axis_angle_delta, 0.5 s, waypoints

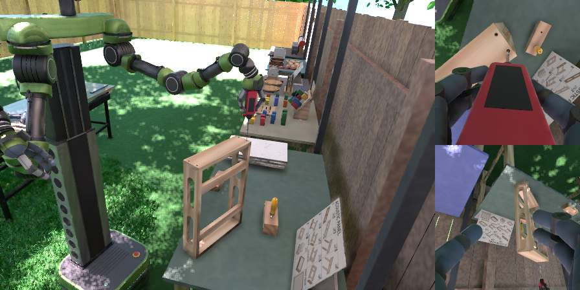R 452 -475 1371, 39 41 -82, -77 63 -5, 55, tips 0 -37 145, 12 35 146, -12 36 147. L 811 243 1435, -1 0 -100, 82 57 0, 35, tips 0 25 144, 12 -26 146, -12 -26 146. Base. Camera 1229 -900 1867, -39 80 -46, 88 47 6

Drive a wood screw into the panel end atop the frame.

right position: -0.1 -0.1 0.0; rotation: 0.37 -0.92 -0.12 0.1; gripper: 5.5; thumb: 0.0 0.0 -0.1; index: 0.0 0.0 0.0; middle: 0.0 0.0 0.0
left position: 0.2 0.1 -0.2; rotation: -1.00 0.09 0.00 0.9; gripper: 2.0; thumb: 0.0 -4.1 -2.4; index: 0.0 3.4 -1.4; middle: 0.0 3.4 -1.5
base: 0.0 0.0 0.0
